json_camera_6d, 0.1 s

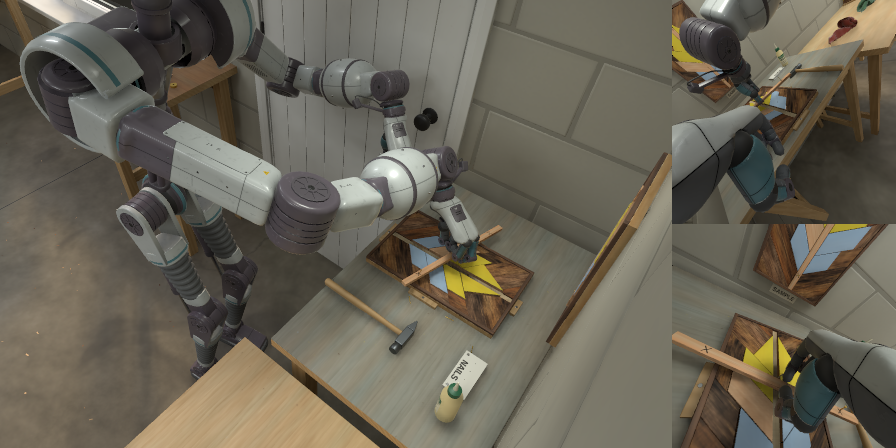R 302 80 1285, -5 70 71, 49 64 -59, 1, tips 24 44 134, 27 73 136, 9 56 78. L 164 -146 1451, -3 69 73, -35 -69 64, 8, tips 24 -38 133, 26 -78 135, 9 -55 93. Base. Camera 1897, 3 -69 -73
{"right": {"position": [0.302, 0.080, 1.285], "rotation": [0.869, -0.319, 0.377, 0.491, 0.638, -0.593], "gripper": 0.001, "thumb": [0.024, 0.044, 0.134], "index": [0.027, 0.073, 0.136], "middle": [0.009, 0.056, 0.078]}, "left": {"position": [0.164, -0.146, 1.451], "rotation": [-0.936, 0.237, -0.261, -0.351, -0.686, 0.637], "gripper": 0.008, "thumb": [0.024, -0.038, 0.133], "index": [0.026, -0.078, 0.135], "middle": [0.009, -0.055, 0.093]}, "base": [0.000, 0.000, 0.000]}

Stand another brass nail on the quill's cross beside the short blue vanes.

{"right": {"position": [0.303, 0.081, 1.284], "rotation": [0.782, -0.415, 0.465, 0.621, 0.577, -0.530], "gripper": 0.000, "thumb": [0.026, 0.057, 0.126], "index": [0.029, 0.060, 0.129], "middle": [0.009, 0.056, 0.078]}, "left": {"position": [0.164, -0.146, 1.452], "rotation": [-0.936, 0.237, -0.261, -0.351, -0.687, 0.636], "gripper": 0.008, "thumb": [0.024, -0.038, 0.133], "index": [0.026, -0.078, 0.135], "middle": [0.009, -0.055, 0.093]}, "base": [0.000, 0.000, 0.000]}
